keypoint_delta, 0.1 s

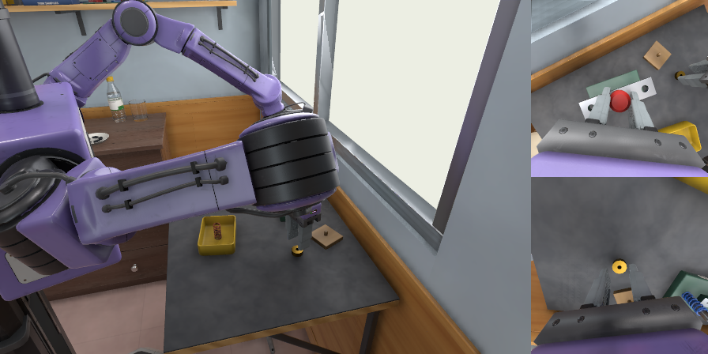R 68 509 590, 0 100 0, -53 0 85, 35. L 70 416 799, 34 93 -15, -41 0 -91, 33. Base. Camera 558, -1 50 87, 100 2 0

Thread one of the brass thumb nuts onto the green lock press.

R500507500500500500500500500 L499505501505500509496500490 B500500500
